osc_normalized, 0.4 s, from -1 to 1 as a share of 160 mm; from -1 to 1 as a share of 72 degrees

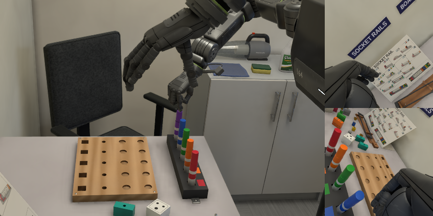R 372 -294 165, 0 1 -100, 82 57 0, 0, tips 18 37 67, 15 41 105, 5 36 63, -8 34 56, -19 32 50. L 529 265 487, 0 0 -100, -100 0 0, 81, tips 13 10 103, 18 -89 104, 3 -90 105, -11 -90 102, -24 -88 86. Base. Camera 621 836 720, -15 -89 -43, -99 13 7

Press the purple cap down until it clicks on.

[0.001, -0.111, -0.029, 0.000, 0.000, 0.000, 1.00, 0.000, 0.000, 0.000, 0.000, 0.000, 0.000, 0.000, 0.000, 0.000, 0.000, 0.000, 0.000, 0.000, 0.000, 0.000, 0.000, 0.000, 0.000, 0.000, 0.000, 0.000, -1.00, 0.000, 0.000, 0.000, 0.000, 0.000, 0.000, 0.000, 0.000, 0.000, 0.000, 0.000, 0.000, 0.000, 0.000, 0.000, 0.000, 0.000, 0.000]
